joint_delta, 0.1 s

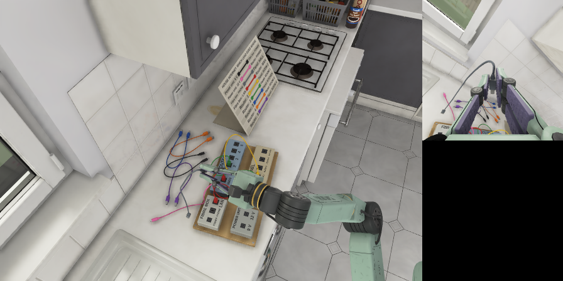R joints 78 111 -43 99 -115 73 4, 767 -213 471, 95 -25 -17, -9 -77 63, 12. Torso joints 610. Base. Camera 569 201 1197, 25 -57 -79, -94 -33 -6

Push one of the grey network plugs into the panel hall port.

R499499498497500498498488 B468527500
